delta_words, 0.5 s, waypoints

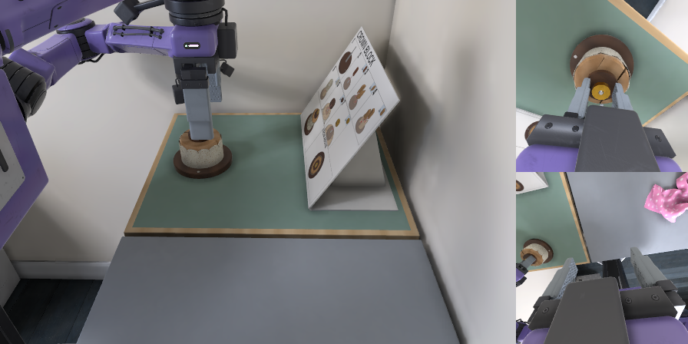R -78 271 513, 0 100 0, -3 0 -100, 94. L -160 515 887, 0 100 0, -29 0 96, 40. Base. Camera 614, -2 59 81, 100 3 0

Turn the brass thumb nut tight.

R right 0 L right 1 near 1 ccw 69 B500500500
